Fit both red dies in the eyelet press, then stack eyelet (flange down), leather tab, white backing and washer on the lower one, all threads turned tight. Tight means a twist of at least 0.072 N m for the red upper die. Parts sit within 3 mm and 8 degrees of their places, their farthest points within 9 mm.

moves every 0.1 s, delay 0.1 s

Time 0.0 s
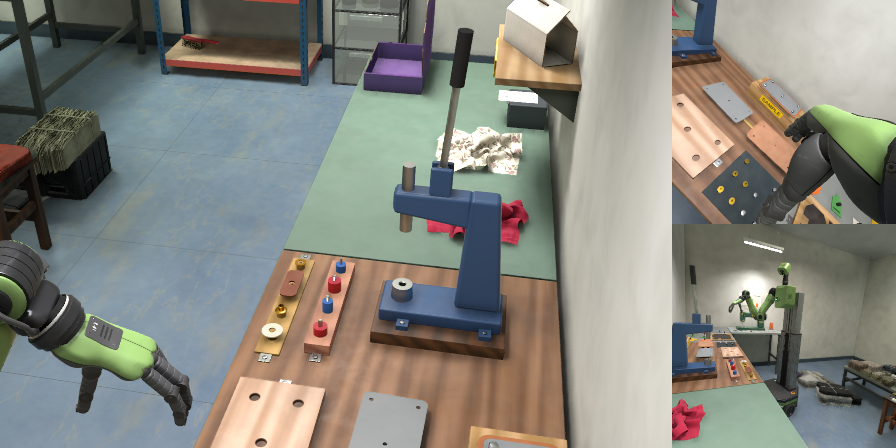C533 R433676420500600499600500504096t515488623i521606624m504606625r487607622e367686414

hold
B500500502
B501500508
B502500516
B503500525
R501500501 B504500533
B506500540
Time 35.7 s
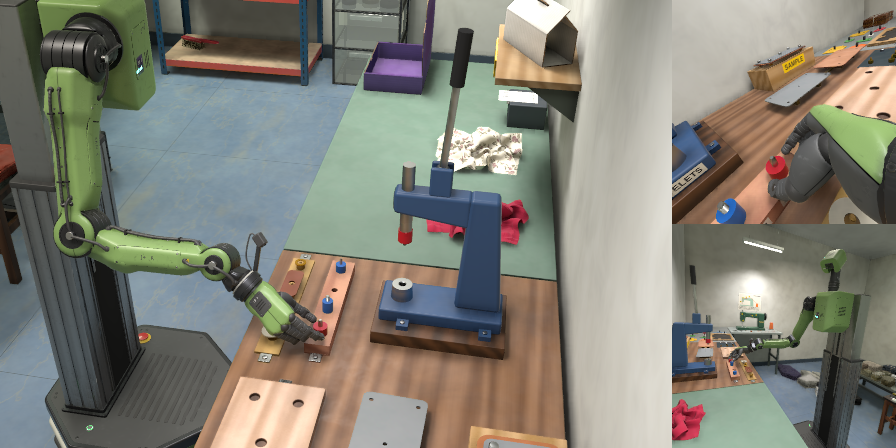C533 R485754548573564521528500404024t515520624i515574626m506544574r490540566e370720578

R504502501
hold
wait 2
Rt500505500i500494500
hold
Rt500505500i500494500
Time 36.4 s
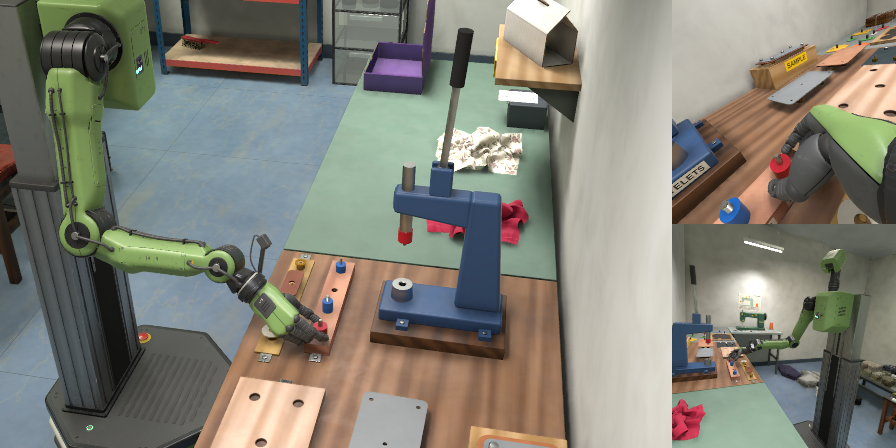C533 R486755548573564522528500404023t515521624i515573626m506544574r490540566e372720579

Rt500504500i500494500
Rt500504500i500494500
Ri500494500
Ri500495498
Rt501509497i501489496m500500497r500500498
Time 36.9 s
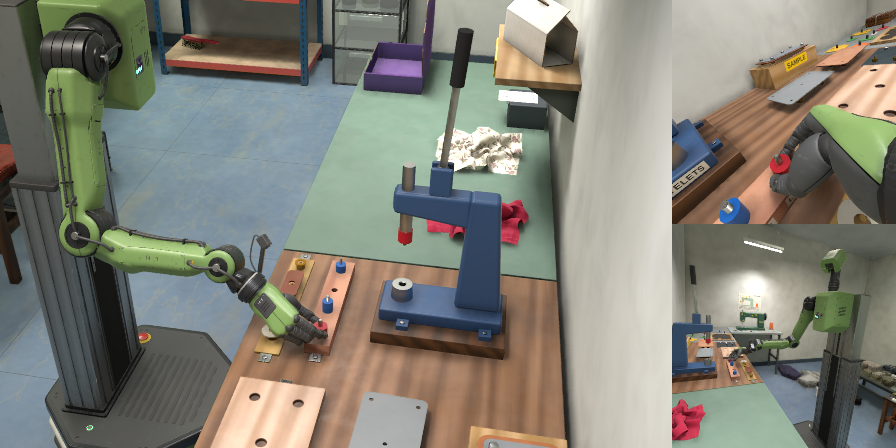C533 R486755548573564522528500404014t515526624i515566626m506544574r490540566e372720579

Rt501516495i502484494r500500497
Rt501518495m500500497
Ri502484495m500500497r500500497
R499499500m500500497r500500497
Ri503484495m500500497
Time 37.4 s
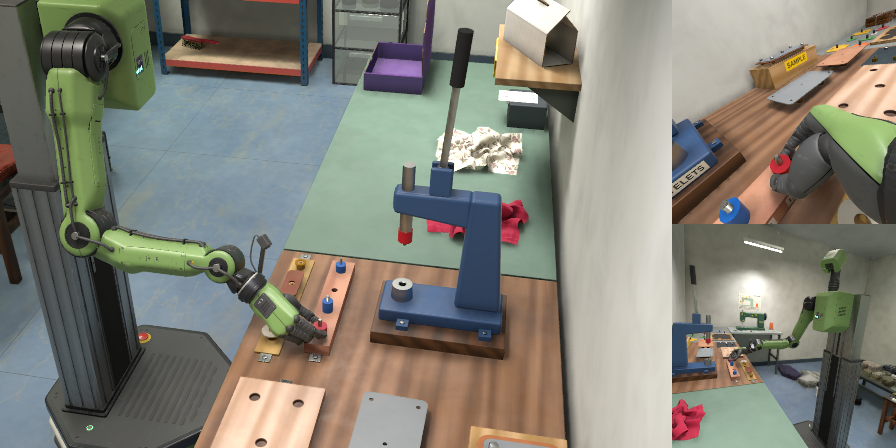C533 R486755548573564522528500404012t515527624i515564625m506544571r490540562e372720579

Rm500500497r500501497
hold
Rm500500497r500501497
R500496500
R500491500500501500500m500500497r500501498
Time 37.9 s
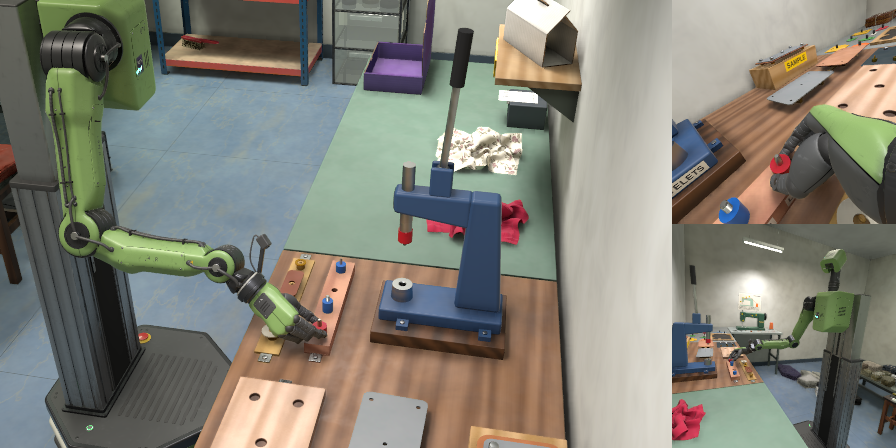C533 R486755548573564522528500404012t515527624i516564625m506544567r490541558e372720579

R500482500
R500474501500502500500
R503469502500502500500
R509468505500502499500
R519473510t503517496m500501499r500501500
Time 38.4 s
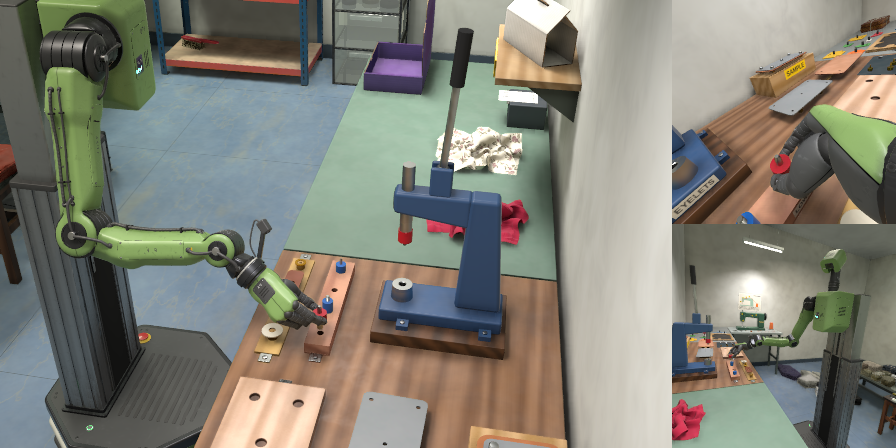C533 R486745548574564520526500403012t514527624i516564625m506544564r490542556e371719577

R531480515500498500500
R540486519500496500500
R546488521500495500500
R547489521500494500500
R546490520500494500500
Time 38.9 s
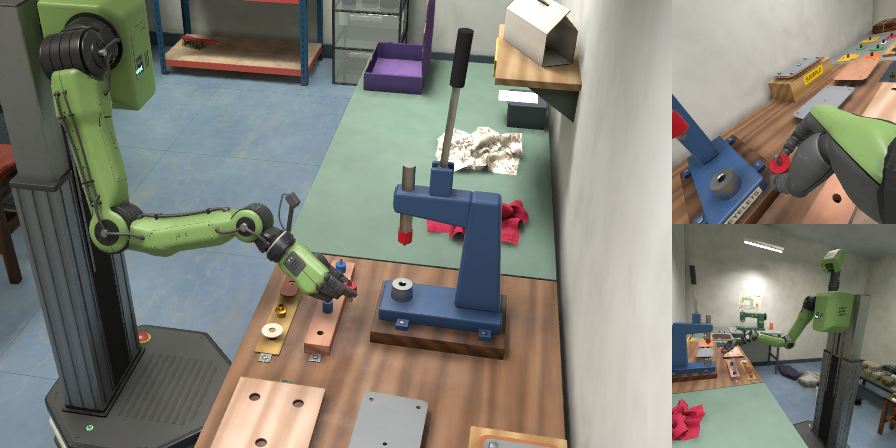C533 R503735556573564522529500404013t515527624i516564625m506545563r490543556e389720584

R542493519500494500500
R537495516500495500500
R528498513500496500500
R520499509
R511499505500498500500
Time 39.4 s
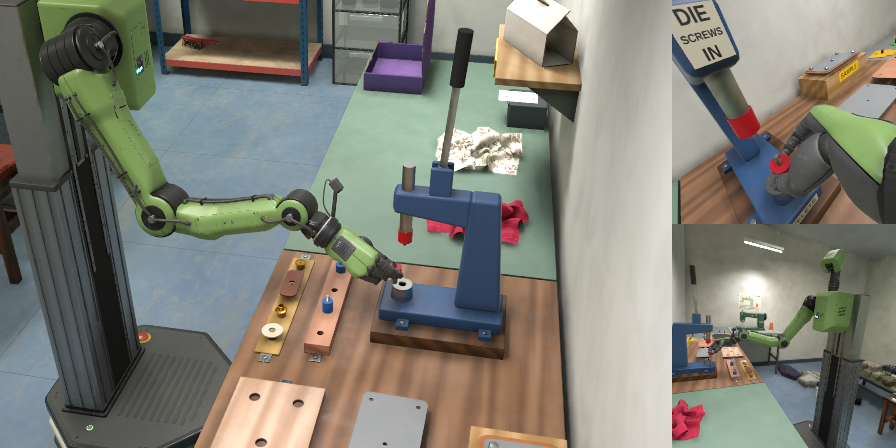C533 R524732565571564529538500408013t515527624i516564625m506545563r490543556e409714592

hold
hold
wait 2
R500500500
R500500499
hold
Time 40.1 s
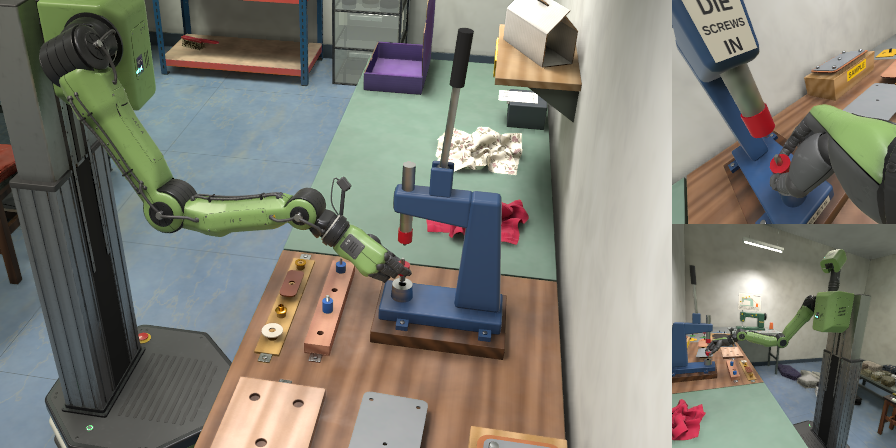C533 R527732566570564530540500408013t515527624i516564625m506545563r490543556e411713593

hold
hold
R500502500
R500505500
R500507501
R500509501
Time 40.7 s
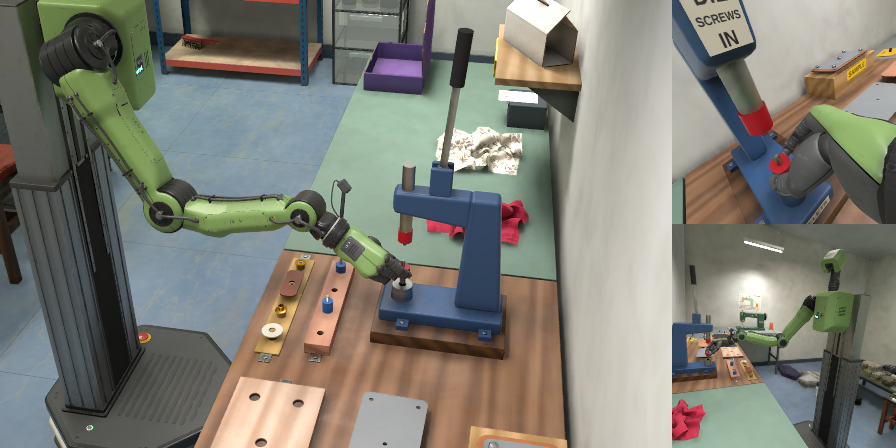C533 R527734566570564530540500408013t515527624i516564625m506545563r490543556e411713593

R500509500
R499510500
R499509500
R500508500
R500505500
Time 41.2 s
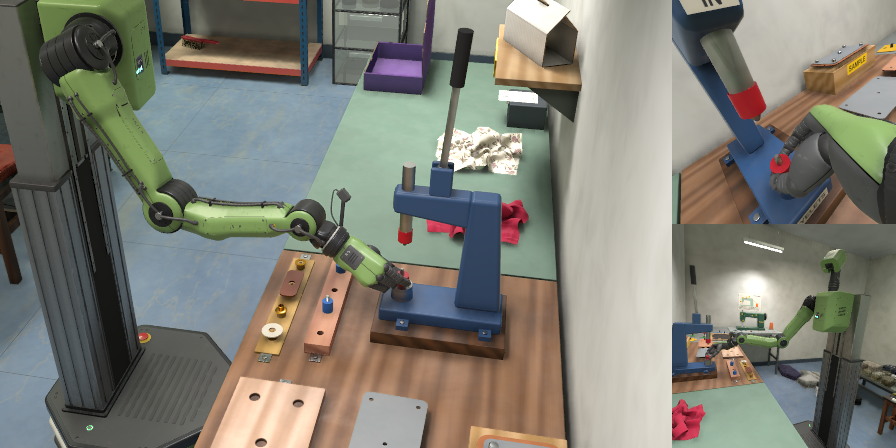C533 R527739566570564530540500408013t515527624i516564625m506545563r490543556e411714593

hold
hold
hold
R500500500500500499500t501513497i501488497
Rt500504499i500496499
R500500500501501499500t500499500i500501500
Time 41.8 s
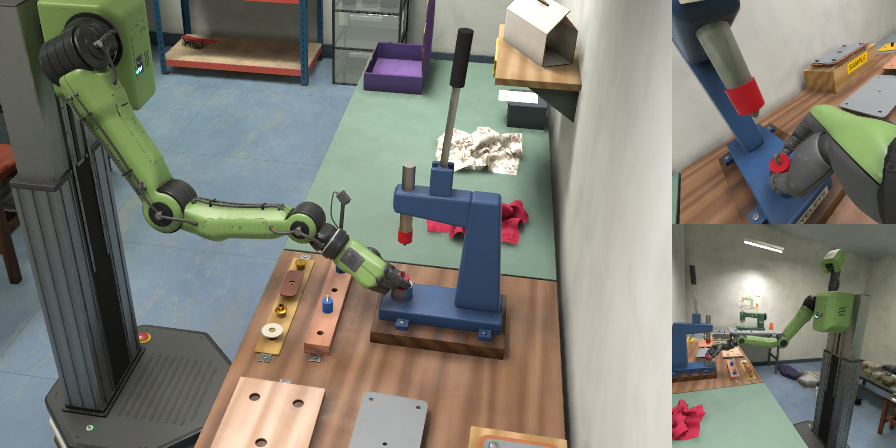C533 R527739566571564531540500408013t516527624i516565625m506545563r490543556e411714593

R499499499501501499500t500498500i501502500
R493498497t500497500i500503500
R486496495500501500500t500496500i500504500
R476495491500503501500t500494500i500506500m500499505r500498504
R468494489500503501500t500496500i500505500m500498507r500499505
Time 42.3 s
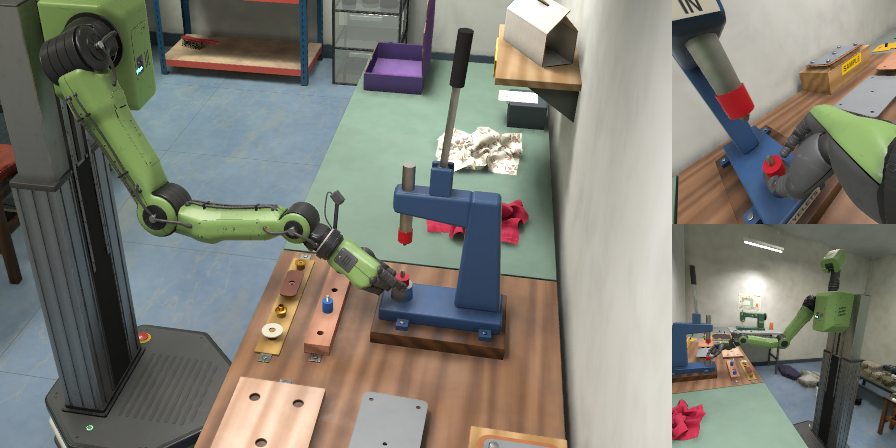C533 R523738565572563529538500407019t516523625i516569626m506545563r490543556e408715592

R458495489499504501500t499498500i499503500m500498507r500499505
R452496492499504501500m500500506r500499505
R448499497499503502500m500500505r500499505
R446501501499502502500m500500502r500499504
R446503504499501502500m500500502
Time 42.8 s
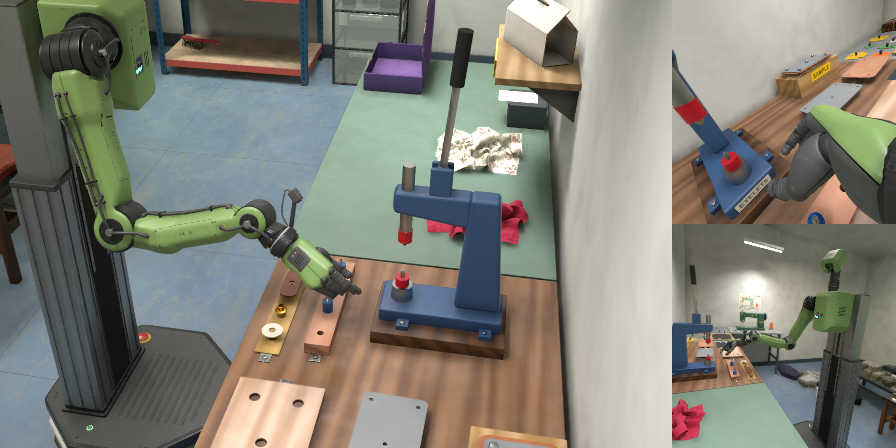C533 R499737560572565524532500405024t515520625i515573626m506543573r490541565e387721586

R446504505499500502500
R446505505500500502500
R447506504500499502500
R450511504499496502500
R455516504499494502500
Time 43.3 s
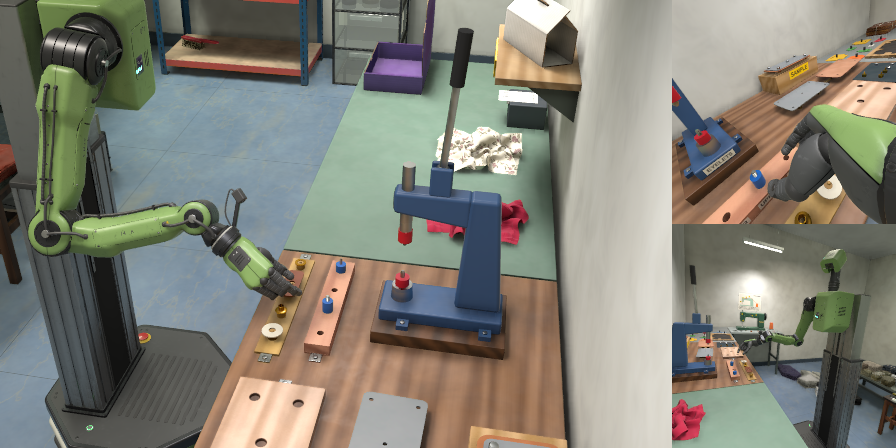C533 R470739562569568524533500405024t515520625i515573626m506543574r490540566e358718577

R465522503500493501500
R476526502500494501500
R486523501500495501500
R492516501500497500500
R496508500
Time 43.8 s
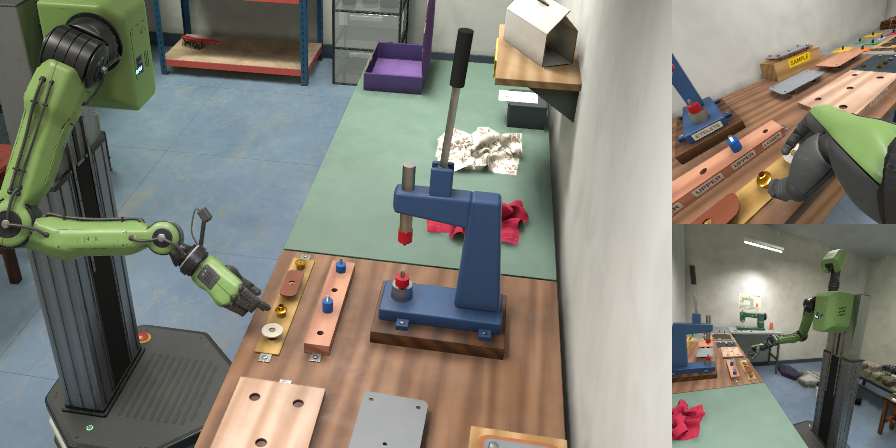C533 R456750563565569530542500409024t515520625i515573626m506543574r490540566e341710571

R499503500
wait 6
R500500501
hold
hold
hold
R506503503t500503500i500497500
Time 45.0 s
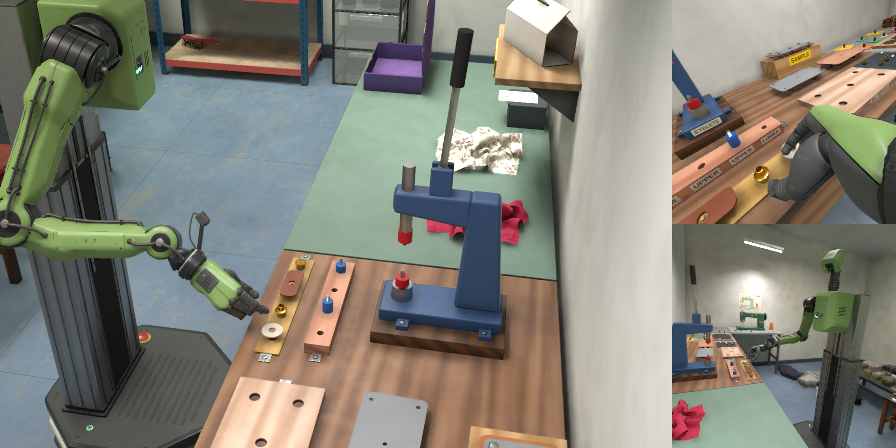C533 R456751563565569531543500410024t515520625i515573626m506543574r490540566e340710571

R513507505500501500500t501508499i501492499m500500499r500500499
R519510508t500503500i500497500m500501500r500499500
R521511509500501500500t501508498i501492498m500500499r500500499
R518510507t499500500i499501500m500500501r500500501
R512507505t500504499i500495499m500500499r500501500
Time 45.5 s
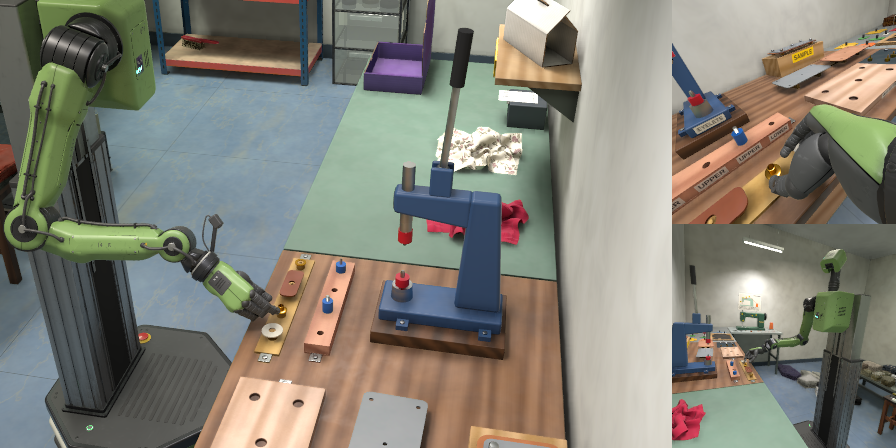C533 R463755566566569530542500409015t516525624i516568625m506544574r490540566e347718580

R505503503t499497501i499503501m500500501r500500501
hold
R500500500
hold
Rt500505500i500496500
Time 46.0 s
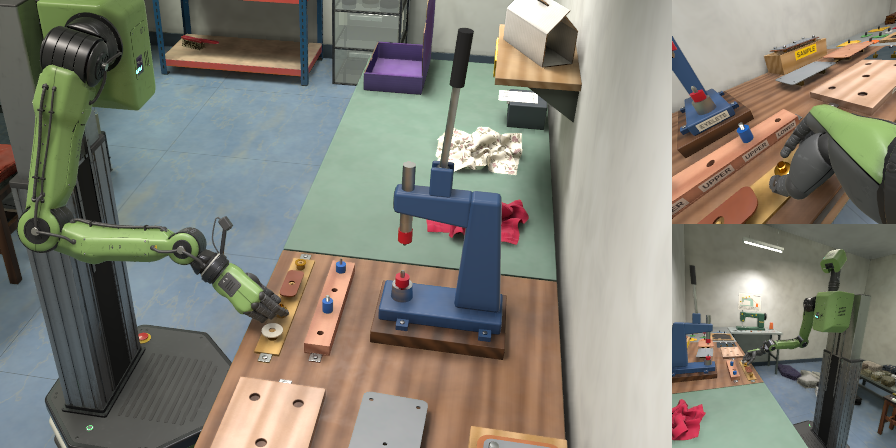C533 R466757567566569530541500409016t515525624i515568625m506543574r490540566e350720583

Ri500495500
Rt500505500i500495500
Rt500504500i500495500
Rt500504500i501495500
Rt500504500i501494500
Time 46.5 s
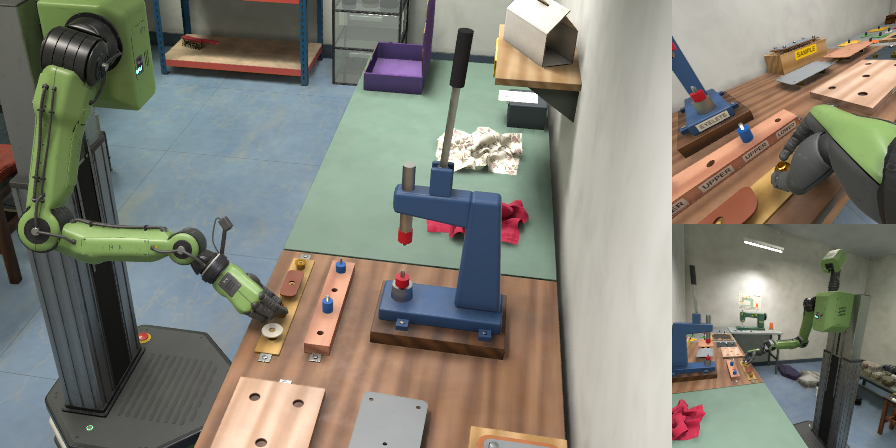C533 R466757567566569530541500409007t515531624i515562626m506543574r490540566e350720583

Rt500504500i501494500
Rt500504500i500494500
Rt500501500i500498500
Rt500504498i501495498m500500498r500500498
R500500500t500505498m500500497r500500497
